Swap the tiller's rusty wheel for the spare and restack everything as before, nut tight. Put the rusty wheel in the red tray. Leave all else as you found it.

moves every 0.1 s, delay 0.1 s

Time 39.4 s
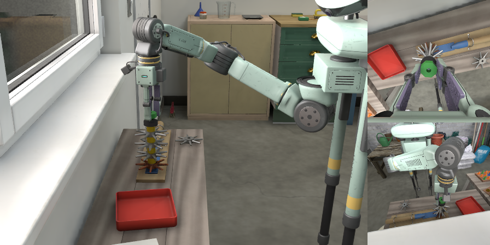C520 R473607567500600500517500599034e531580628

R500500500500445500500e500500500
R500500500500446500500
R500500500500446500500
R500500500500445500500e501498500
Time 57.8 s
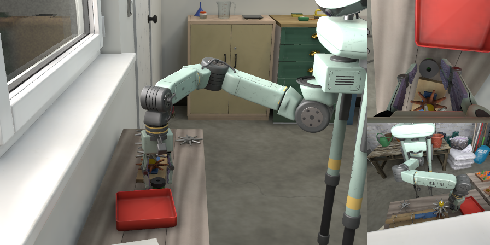C520 R479650541500600500402500478054e523592620

R500497500
R500491500
R500479500
R500465502
R499453505500500500482
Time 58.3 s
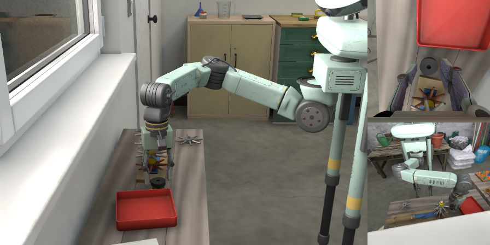C520 R479646541500600500402500478054e524590619

R497447509
R496447516
R494448524
R492456533
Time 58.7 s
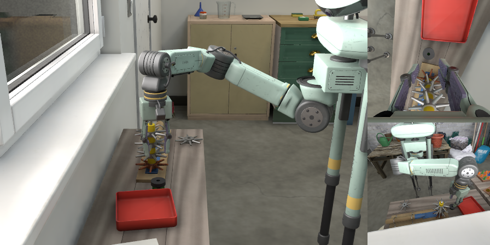C520 R479624545500600500402500478041e527580619

R490468541
R489484542
R491501534
R494511522
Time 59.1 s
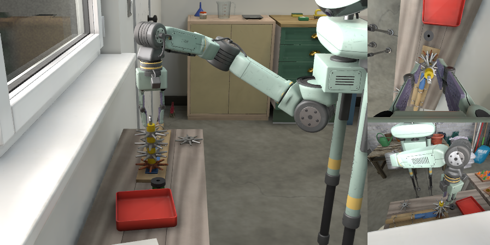C520 R475609561500600500402500478036e532575625

R497513509
R500511501
R500510500e501501503
R500508500
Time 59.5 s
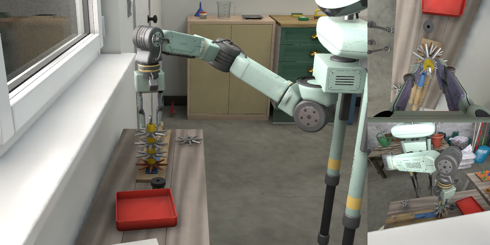C520 R473613567500600500402500478036e533578630

R500505500
hold
hold
hold
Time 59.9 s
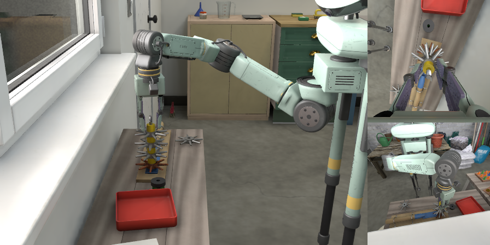C520 R473616567500600500402500478036e533578630

R500500500500500500482
hold
hold
hold
hold
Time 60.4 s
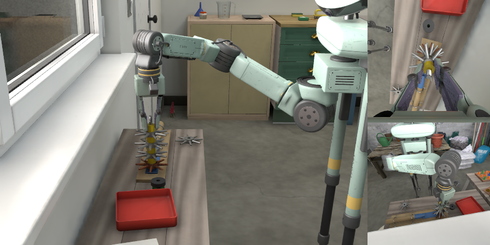C520 R473616567500600500402500478024e533578630

hold
R500500500500500500494
hold
R500497500
R500491500
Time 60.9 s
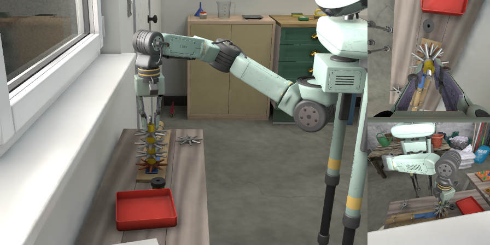C520 R473616567500600500402500478023e533578630

R500483500
R500476500
R500472500
R500473499
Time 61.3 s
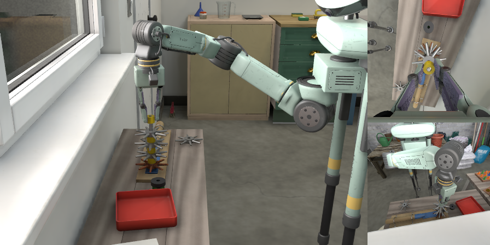C520 R473608567500600500402500478023e534575628

R501480496
R503489490
R505501481
R507514472
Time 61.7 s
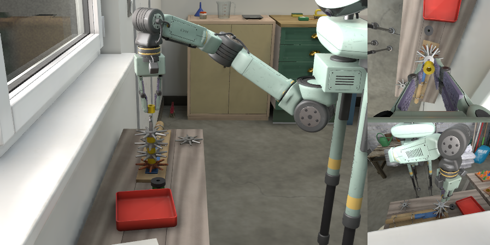C520 R474601564500600500402500478023e534571624

R508527466
R508535466
R508542469
R507547473
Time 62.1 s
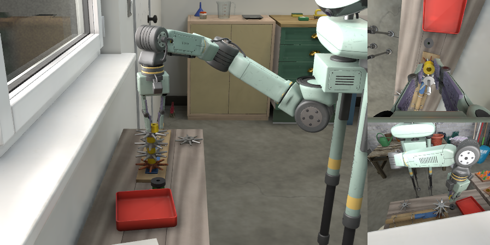C520 R477613550500600501402500478023e530574620

R505548480
R504549486
R502543491
R501534495
